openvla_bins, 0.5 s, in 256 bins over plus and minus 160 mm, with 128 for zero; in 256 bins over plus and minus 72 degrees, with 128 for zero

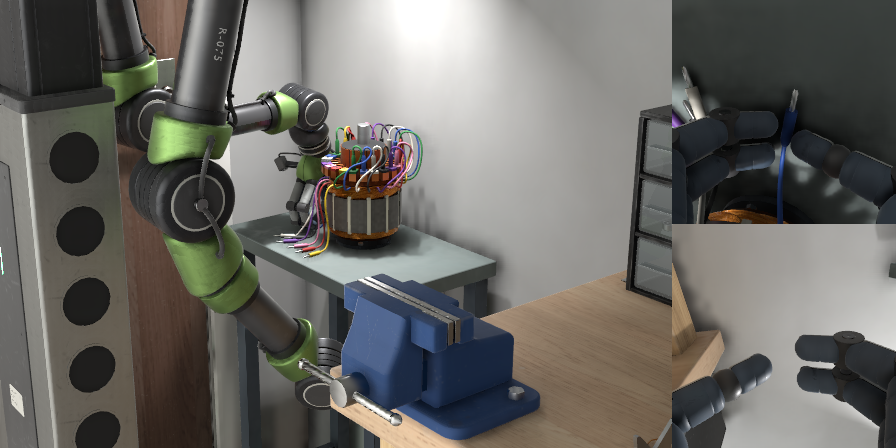R 198 174 1597, 77 -21 60, -64 -24 73, 14, tips 0 -16 130, 12 15 131, -12 15 131. L -47 8 2084, -9 99 12, 50 -6 86, 8, tips 0 13 129, 12 -12 130, -12 -12 131. Base. Camera 672, -1 -95 -32

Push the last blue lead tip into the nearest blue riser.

128 128 128 128 128 128 29 128 128 128 128 128 128 128 128 128 128 128 128 128 133 130 22 128 129 128 128 128 128 128 128 128 128 128 128
